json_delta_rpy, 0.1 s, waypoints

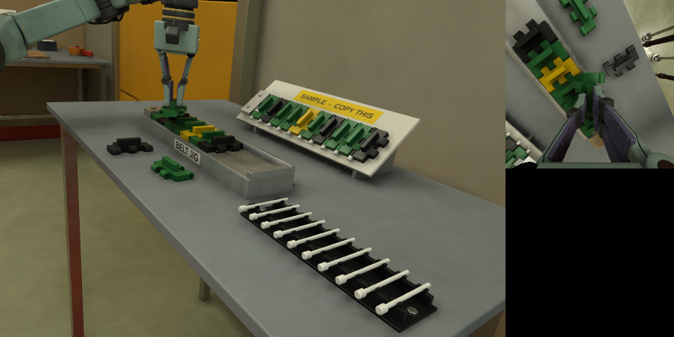R 571 -242 109, -1 0 -100, -83 56 1, 9. Base. Camera 190 -1006 269, 59 73 -34, 80 -59 11

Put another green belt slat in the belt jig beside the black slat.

{"arm": {"position": {"x": 14.9, "y": -72.3, "z": -1.1}, "rotation": {"roll": -0.4, "pitch": -0.2, "yaw": -22.8}, "grip": 0.06}, "base": {"forward": 0.1, "left": 0.3, "turn_left": 0.0}}
